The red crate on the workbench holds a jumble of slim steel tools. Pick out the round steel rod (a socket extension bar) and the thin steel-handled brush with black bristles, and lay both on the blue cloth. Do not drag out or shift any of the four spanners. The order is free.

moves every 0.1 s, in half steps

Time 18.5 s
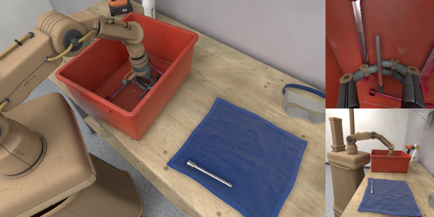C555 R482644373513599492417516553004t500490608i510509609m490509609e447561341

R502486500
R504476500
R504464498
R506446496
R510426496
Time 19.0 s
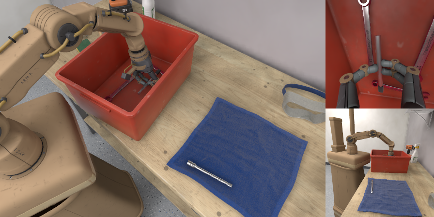C555 R483635373513599492417516553004t500490608i510509609m490509609e446556339

R516410492500498500500
R520400486
R524396478500498498500
R526400470
R536410460500498496500
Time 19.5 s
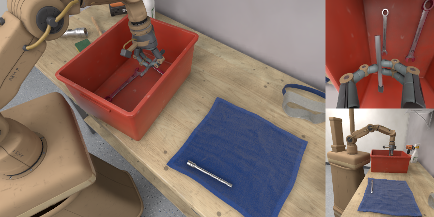C555 R488608369515599493416516552004t500490608i510509609m490509609e445544333

R549424447
R561442435498500494500
R571462427498500492500
R573480421498500492500
R573496419498502492500
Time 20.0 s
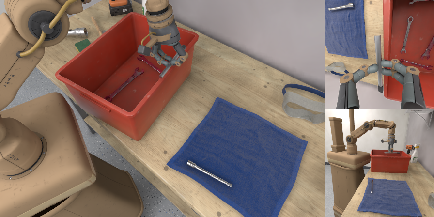C555 R505594352520598493417521551004t500490608i510509609m490509609e451541324

R571508417498502492500
R569520415496502492500
R563536419494502492500
R557554427494502494500
R549572439494500498500
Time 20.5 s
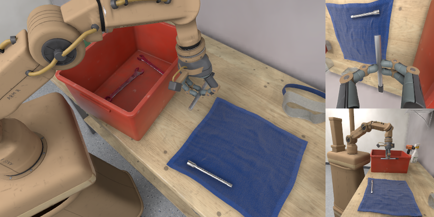C555 R523602330525596489419527552004t500490608i510509609m490509609e459546316

R538590456
R528602468496500500500
R518608476496500502500
R512604482
R506594486498500502500
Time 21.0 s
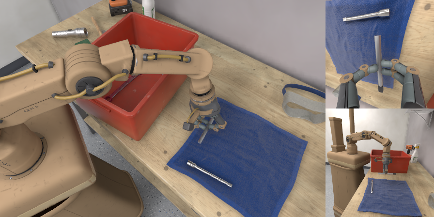C555 R529628321524596486418528551004t500490608i510509609m490509609e466562313

R502574490
R502552494
R502536496
R500526498
R500514498
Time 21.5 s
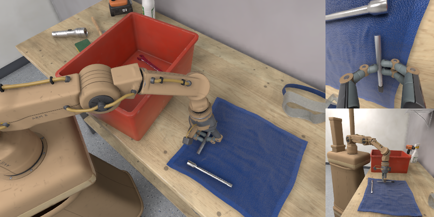C555 R530642320523596485418527550004t500490608i510509609m490509609e468572313

R500506500
Rt500509495i500492496m500492496
hold
R500500498
hold
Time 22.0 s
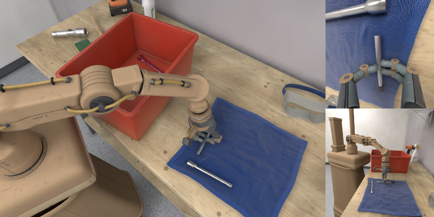C555 R529643320523596485418527550004t500490608i510508609m490508609e468572313

hold
R502498498t500507495i500494496m500494496
R504498496t500498499i500504499m500504499
R504498496t500486500i500513500m500513500
R504494496t500483501i500517500m500517500
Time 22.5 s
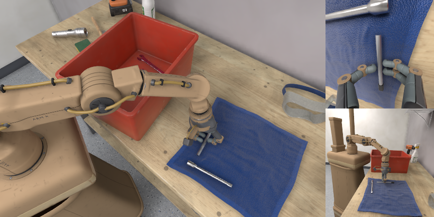C555 R530642319523596485418527550018t500483608i510515609m490515609e468573313

R504484498t500485502i500515501m500515501
R504470500t500492501
R502452500i500504500m500504500
R498438498
R490426496
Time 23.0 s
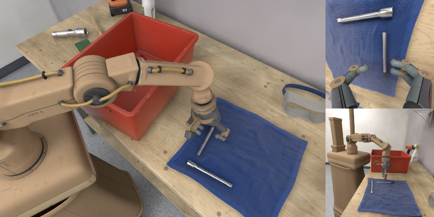C555 R530632319523596486418528550040t500472609i510527609m490527609e467566313

R480424494t500501499
R466440492
R458460490
R464476492
R476488494
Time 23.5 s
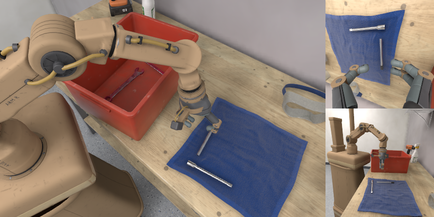C555 R521618318524596486418528550040t500473608i510527609m490527609e460546311

R488496496
hold
R502500498500498500500
R502500498
hold
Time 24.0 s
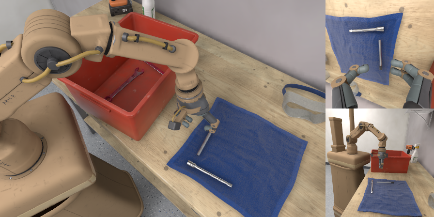C555 R520617317524596486418528550040t500473608i510527609m490527609e459544311

hold
hold
hold
hold
hold
